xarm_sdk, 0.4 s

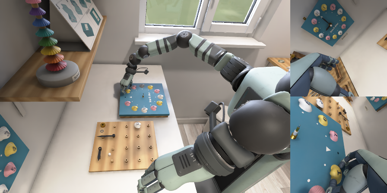R 538 -438 32, -2 0 -100, 69 72 -1, 18, tips 13 17 91, 14 59 91, 5 37 57, -8 35 50. L 527 193 334, 0 0 -100, -100 0 0, 81, tips 13 10 103, 18 -89 104, 3 -89 105, -11 -90 102. Base. Camera 615 303 672, -19 -72 -67, -98 19 7
right.set_servo_cartesian([538.1, -438.3, 32.3, -179.2, -0.5, 136.1])
right.set_gripper_position(187)
right.move_thumb(12.8, 17.3, 91.0)
right.move_index(14.1, 58.7, 91.3)
right.move_middle(5.3, 36.7, 56.8)
right.move_ring(-8.3, 35.0, 50.4)
left.set_servo_cartesian([526.9, 193.5, 334.4, 179.9, 0.1, -90.0])
left.set_gripper_position(850)
left.move_thumb(12.6, 10.3, 103.3)
left.move_index(17.7, -89.0, 104.3)
left.move_middle(3.4, -89.5, 105.3)
left.move_ring(-10.6, -90.1, 102.1)
base.move(0.0, 0.0, 0.0)

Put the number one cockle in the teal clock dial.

right.set_servo_cartesian([538.2, -438.5, 31.7, -179.2, -0.5, 136.1])
right.set_gripper_position(324)
right.move_thumb(11.9, 8.1, 91.1)
right.move_index(13.2, 70.2, 91.3)
right.move_middle(5.3, 36.7, 59.8)
right.move_ring(-8.3, 34.0, 52.5)
left.set_servo_cartesian([527.1, 193.3, 334.4, 179.9, 0.0, -90.0])
